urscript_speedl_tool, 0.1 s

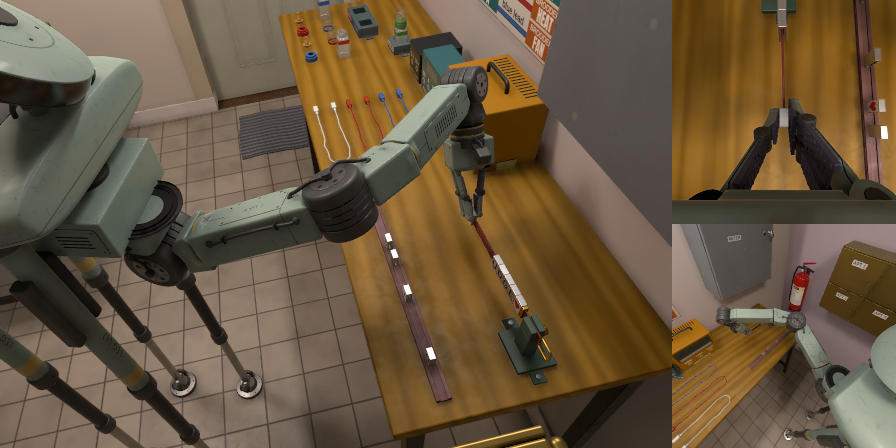R 211 726 662, 8 88 -46, -99 0 -17, 10. Base. Camera 1662, -7 75 66, 100 9 0

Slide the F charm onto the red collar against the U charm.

speedl(in_tool([0.126, -0.002, 0.070, 0.00, 0.00, 0.00]), a=5)
rq_move(255)
set_base([0.000, 0.000, 0.00])
